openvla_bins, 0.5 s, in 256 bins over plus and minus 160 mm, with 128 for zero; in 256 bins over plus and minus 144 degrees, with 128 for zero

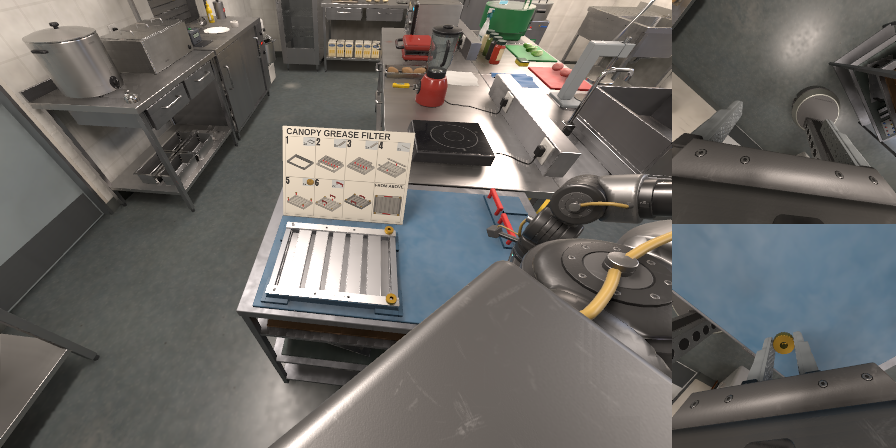R 428 152 681, 0 67 75, 59 -60 54, 27. L -600 288 244, 0 67 74, 82 -42 38, 110. Base. Head -35 48. Camera 699, 0 -67 -74

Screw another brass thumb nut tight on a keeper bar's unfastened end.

43 127 129 128 116 115 0 128 128 128 128 128 128 255 128 128 128 128 128
